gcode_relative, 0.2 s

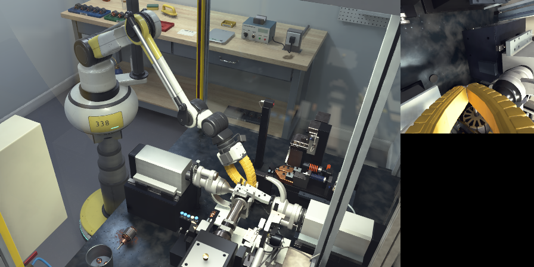R 754 421 213, 61 32 -73, 52 53 67, 0. Camera 1570 -62 1145, -76 27 -60, 32 95 2

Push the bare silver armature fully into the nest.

G91 G1 X5.1 Y-4.6 Z0.0 A0.0 B0.0 C0.0 S0.2
